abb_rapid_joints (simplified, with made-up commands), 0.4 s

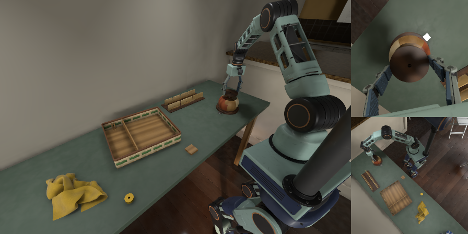R joints 15 45 -13 81 11 55 -17, 563 -230 140, 0 0 -100, 23 97 0, 95. Torso joints 369. Base. Camera -129 544 643, 72 -36 -60, -45 -89 -1
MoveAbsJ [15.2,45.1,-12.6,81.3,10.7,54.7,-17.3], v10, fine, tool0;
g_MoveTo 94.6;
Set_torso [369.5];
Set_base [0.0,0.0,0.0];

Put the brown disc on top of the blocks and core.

MoveAbsJ [15.1,45.5,-12.5,81.4,10.8,54.2,-17.3], v10, fine, tool0;
g_MoveTo 88.9;
Set_base [0.0,0.2,0.0];
